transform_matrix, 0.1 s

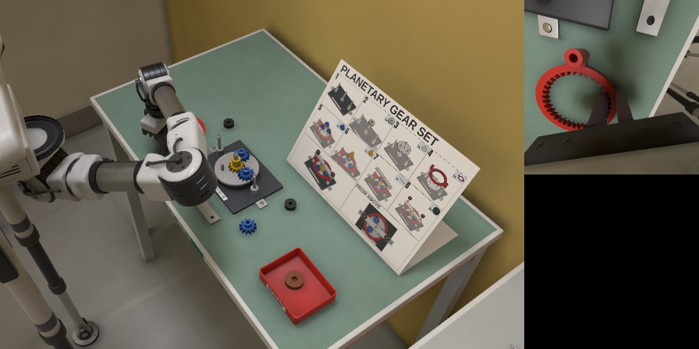R 540 117 874, 0 0 -100, -84 -55 0, 16. Base. Camera 311 -909 1932, 29 59 -76, 90 -44 0
matrix: 0.548 -0.837 0.004 0.540 -0.837 -0.548 0.001 0.117 0.002 -0.004 -1.000 0.874; gripper: 0.016
base: 0.000 0.000 0.000

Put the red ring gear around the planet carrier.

matrix: 0.548 -0.836 0.006 0.540 -0.836 -0.548 0.002 0.117 0.002 -0.006 -1.000 0.884; gripper: 0.000
